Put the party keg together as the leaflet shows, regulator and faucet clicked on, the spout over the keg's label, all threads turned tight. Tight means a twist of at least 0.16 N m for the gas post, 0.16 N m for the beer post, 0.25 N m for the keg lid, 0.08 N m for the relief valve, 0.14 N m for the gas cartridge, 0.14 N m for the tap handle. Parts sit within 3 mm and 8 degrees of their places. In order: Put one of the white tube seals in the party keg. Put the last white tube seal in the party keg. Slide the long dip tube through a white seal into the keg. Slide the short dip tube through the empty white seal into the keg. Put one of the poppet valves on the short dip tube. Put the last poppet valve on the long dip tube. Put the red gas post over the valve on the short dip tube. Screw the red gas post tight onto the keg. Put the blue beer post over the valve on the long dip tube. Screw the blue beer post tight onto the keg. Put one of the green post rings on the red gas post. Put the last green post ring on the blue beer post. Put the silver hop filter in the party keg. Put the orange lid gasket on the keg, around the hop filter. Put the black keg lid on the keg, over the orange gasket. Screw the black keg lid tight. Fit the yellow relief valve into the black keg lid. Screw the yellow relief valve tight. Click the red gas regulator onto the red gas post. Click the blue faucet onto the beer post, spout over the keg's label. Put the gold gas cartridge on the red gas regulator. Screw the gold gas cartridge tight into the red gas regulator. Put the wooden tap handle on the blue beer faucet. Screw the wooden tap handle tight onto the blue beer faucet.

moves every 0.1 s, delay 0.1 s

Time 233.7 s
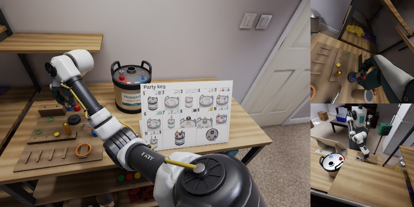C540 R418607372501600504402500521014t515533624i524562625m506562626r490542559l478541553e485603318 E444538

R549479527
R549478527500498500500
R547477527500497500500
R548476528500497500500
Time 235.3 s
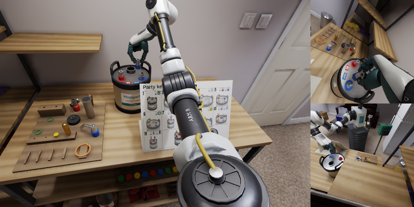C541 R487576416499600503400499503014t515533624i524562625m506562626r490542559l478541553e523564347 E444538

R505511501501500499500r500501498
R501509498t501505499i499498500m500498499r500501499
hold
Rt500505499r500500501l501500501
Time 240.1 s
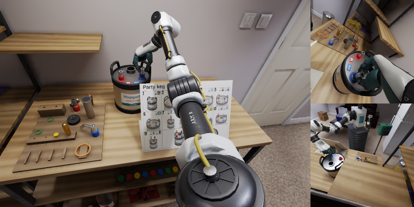C541 R491590418498600502400498502014t515532624i524562625m506562625r490542558l478541553e528569347 E444538

R500500496
R500500495
hold
R501500496
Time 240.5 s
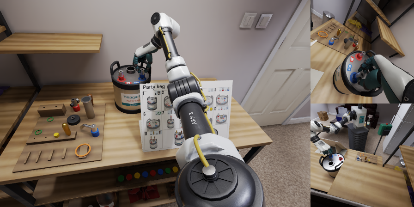C541 R491591418498600502400498502014t515532624i524562625m506562625r489542558l478541553e529570346 E444538

hold
R502500497
R502500498t501507498
R502500499t502508498i499497499m500496498r500500499l501500499
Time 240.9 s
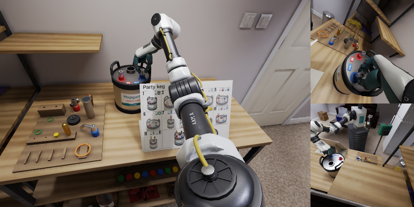C541 R491591418498600502400498502014t514533624i524562625m506562625r489542558l478541553e530571346 E444538

R501500498r500500498
Ri499496499l500501498
R500500497t501507498r500501498
hold
hold
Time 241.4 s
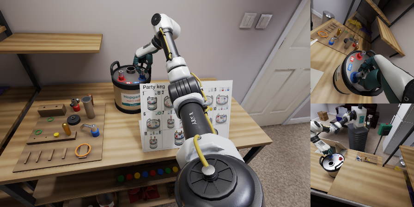C540 R491591418498600502400498502013t515533624i523562625m506562625r490543556l478542551e529570347 E444538

R501500498500513500500t501508498
R501500498499526500500
R502500497499534500500
R501500497499537501500i499495499m500495499
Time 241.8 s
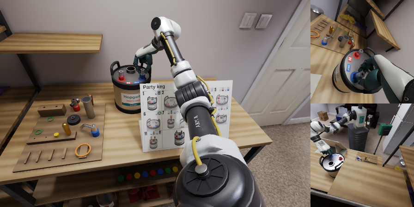C540 R491591418499600501403498523013t515534624i524562625m506562625r490543556l478542551e536573345 E444538

R500500497500540501500
R500500497500543501500
R499500497499546501500
R499500497499549501500
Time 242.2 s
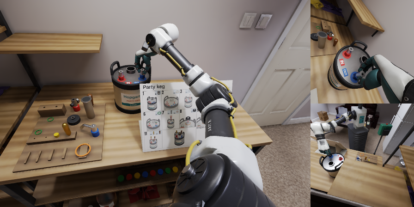C540 R491591418499600502427498569013t515534624i524563626m506563626r490543556l478542551e553573341 E444538

R499500498499551501500
R500500498499552501500
R500500498499553501500
R500500498499554501500
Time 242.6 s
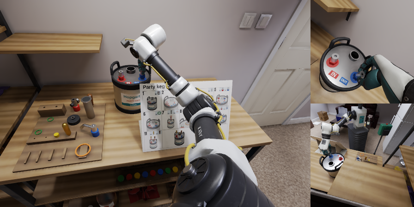C540 R491591418497600501485498599013t515534624i524562626m506562626r490543556l478542551e544583341 E444538

R499500498499555500500
R499500497499537499500t500505499i500497499m500497499
R500500497500500499500t500501500i500501500m500501500
R502500498501466499500t501498500i500502500m500502500
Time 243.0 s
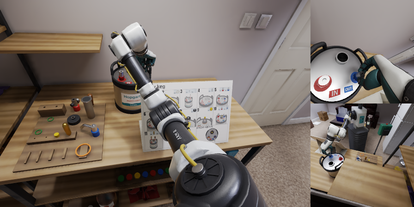C540 R491591418497600502541500591014t514533624i524562625m506562626r490543556l478542551e517591339 E444538

R503499498501450499500t501496500i500504500m500504500
R502498498501446498500m500503500
R500497497501447499500
R498497497501448500500
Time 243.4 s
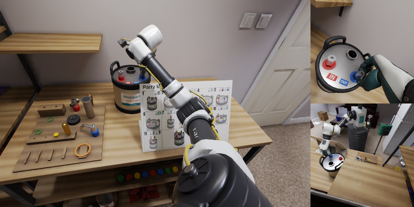C541 R491592418499600501480498598021t515529624i524566626m506565626r490543556l478542551e539587340 E444538

R498496498501449501500
R500496499501451501500
R501497500501453500500
R500497500501456500500
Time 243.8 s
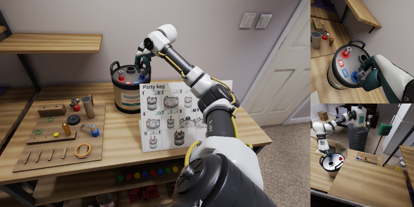C540 R491592418499600501424498565022t515529624i524566626m506566626r490543556l478542551e554573341 E444538

R499498499501460500500
R499498499501463500500m500501500
R500498499501465499500t500503501i500496500m500495500r500497510l501497509
R499497498500475499500t500504501i500494500m500494500
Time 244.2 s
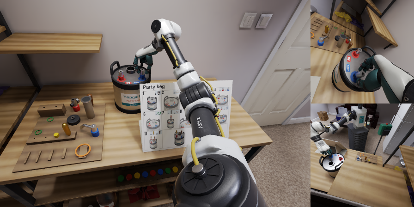C541 R491592418498600501402498519022t515529624i524566626m506566626r490543556l478542551e540574344 E444538

R498496496499487498500t500504500
Ri499498499m500498499
Rt501508497i499498499m500498498r500500499l500500499
R501497497500500499500t501512496i499497498m500496497r500500497l501500497
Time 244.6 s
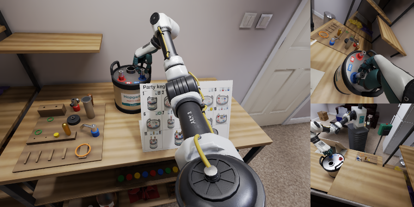C541 R491591418499600500400499502016t515531625i524562625m506561626r490540566l479539560e527569347 E444538

Rm500495498
Ri499495499m500494498r500500497l501501497
Rr500500497
Rl501500498
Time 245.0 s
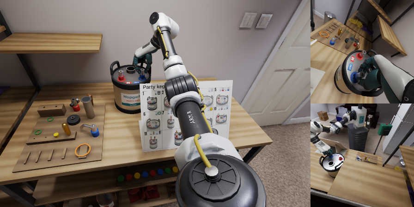C541 R491591418500600500400500502014t515533624i524562625m506561625r490540562l479540556e526569347 E444538

R500497497r500500497l500500498
R500496497
Ri500496499r500501497l500500498
R500496496
Rr500501498l500501498
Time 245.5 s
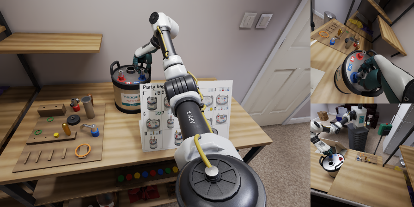C541 R491591418500600500400500502014t515532624i524561625m506561625r490540558l479540553e526569347 E444538

hold
hold
R501496497500513500500t502510497r500501499l500501499
R501496497500526500500
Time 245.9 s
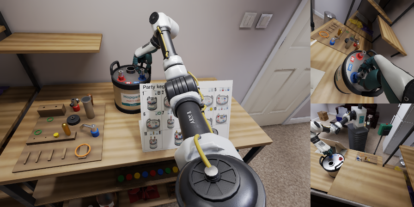C541 R490591418500600500400500503014t515532624i524561625m506561625r490541557l478541552e528570346 E444538

R501496496501535500500
R501497496501537500500r500502499
R500497497500542500500
R500497497500546500500t502509498
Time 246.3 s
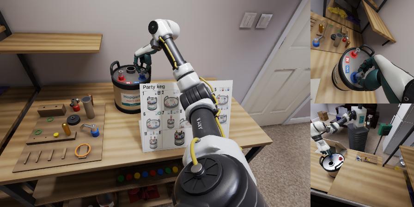C541 R491591418501600500408501540014t515533624i524561625m507562626r490542556l478541551e542575343 E444538

R499497498500551500500
R499497498501553500500
R500498498501555500500m499493497
R500498499501554500500
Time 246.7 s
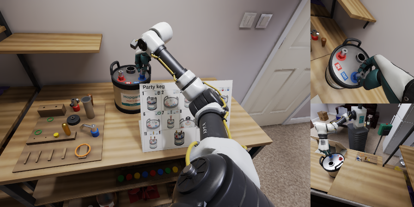C541 R490591418501600499450501587014t515533624i524561625m507562626r490543556l478541551e547579341 E444538

R500498499500555500500
R500498498500556500500
R500498497499553499500t502508498i499497499m500496498
R500497497499520498500t501503499i500499499m500499499
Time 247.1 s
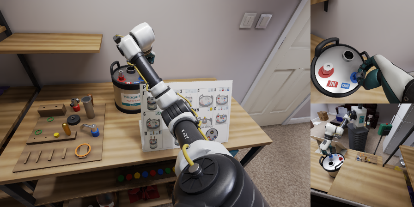C540 R490591418499600500518500598013t515532624i524561625m506561625r490543556l478541551e523590340 E444538

R501497498499480498500t500499500i500501500m500501500
R502497498500452499500t500496500i500503500m500502500
R502497497500445500500t499496500i500504500m500504500
R501497497500445500500
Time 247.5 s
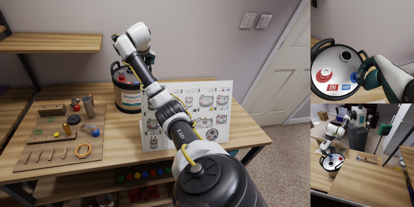C540 R491591418501600500512500599017t516530625i524562625m506562625r490543556l478541551e525590340 E444538

R500497497499445500500i500502500r500499502l501499502
R499496498499445501500t500499500r500498506l500499503
R500496499499448501500r500498504l501497504
R501497500500450501500l500499505
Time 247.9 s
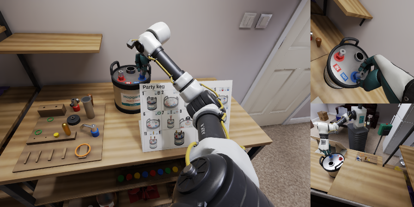C540 R490591417502600500443501582023t515528624i524565625m506566625r490542558l478541553e548578341 E444538

R501498500500453501500t500505500i500495500m501495500r500499506l501499506
R500498500500459501500
R500498499500463501500t500505500m500495500
R500498498500467500500t500501500i499499500m500499500
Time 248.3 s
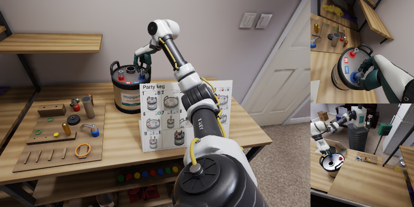C541 R491590418500600500406500535017t515531624i524563625m507563625r490540564l479539559e539575344 E444538

R500498497500487500500t501505498i499498499m500499499r500500499l500500499
R500498497500513499500t501508497i499496498m500498498r500500497l500500497
R502498497501530499500t501506498i500498499m500499499l501500497
R501498496501536500500t501504499r500500497
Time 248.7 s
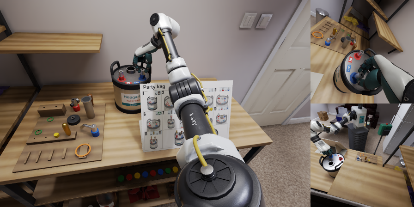C541 R491590418501600499401501516015t515531624i524561625m506562625r490540565l479539559e532572346 E444538

R500498497500542500500m500498499r500500497l501500497
R499498497500546501500t501505499i499496499m500496499
R499498498501550500500t501506499m500495498r500500497
R499498498501552500500r499500497l500501498
